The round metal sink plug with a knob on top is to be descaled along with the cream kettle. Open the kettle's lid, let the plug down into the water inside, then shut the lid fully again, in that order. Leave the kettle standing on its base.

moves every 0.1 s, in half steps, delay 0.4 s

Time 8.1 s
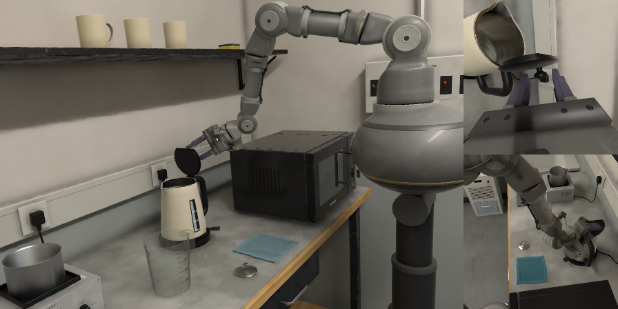C511 R464565584412546514457411516044e539461552

R597566394556452488500e465544426
R592578380556452488500e461562412
R583586371556452488500e461574399
R574592367555452486500e465582385
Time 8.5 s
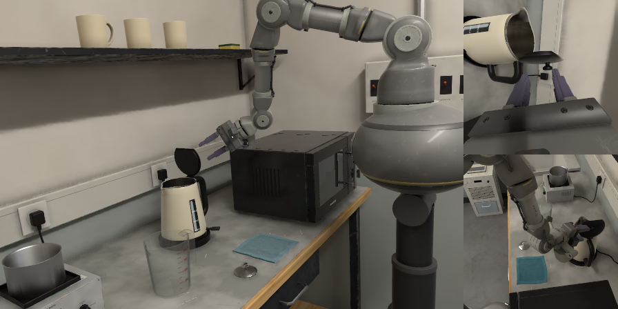C511 R478565577412547509452413493044e539457546

R568594363555452486500e473586375
R564596363554454487500e482588366
R562598364554454487500e494594362
R561600367554454487500e506594359
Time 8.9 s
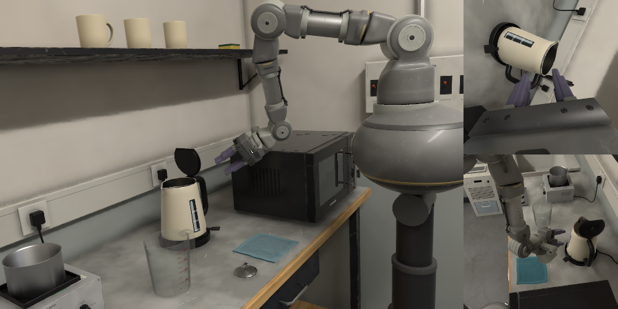C511 R491578558415552502453424455044e533467532

R559602368554452487500
R557604369554452487500
R556606370555452486500e546586350
R551604374555452486500e559582350
